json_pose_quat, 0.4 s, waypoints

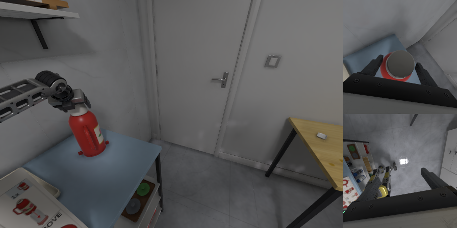R 345 -397 529, 0 0 -100, 0 -100 0, 110. L 523 606 273, 50 40 -77, 64 -77 1, 88. Base. Head 16 31. Camera 126 25 565, 82 24 -52, 28 -96 0
{"right": {"position": [0.345, -0.397, 0.529], "rotation": [0.001, -1.000, 0.000, 0.000], "gripper": 0.110}, "left": {"position": [0.523, 0.606, 0.273], "rotation": [0.111, -0.884, -0.319, -0.322], "gripper": 0.088}, "base": [0.000, 0.000, 0.000], "head": [0.284, 0.542]}

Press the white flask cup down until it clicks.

{"left": {"position": [0.523, 0.607, 0.311], "rotation": [0.112, -0.885, -0.319, -0.320]}, "base": [0.001, 0.000, 0.000], "head": [0.270, 0.542]}
